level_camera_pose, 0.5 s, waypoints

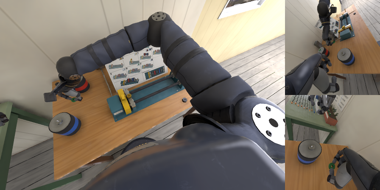R -335 414 226, 1 100 -6, -99 2 17, 9, tips 17 30 107, 18 63 108, 7 45 63, -10 43 55, -22 42 51. L -508 346 67, 0 100 0, -57 0 -82, 21, tips 17 -22 106, 17 -73 107, 6 -43 74, -10 -40 66, -22 -39 59. Base. Camera 1387, 0 85 52, 100 0 0
R416604307501600494401502517009t500500500i500500500m500500500r500500500l500500500 L373587267500600500443500418021t500500500i500500500m500500500r500500500l500500500 B500500500

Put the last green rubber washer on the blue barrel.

R401607286503600494401502484000t499504498i501493496 L373587267500600500443500418022t500501500i500499500
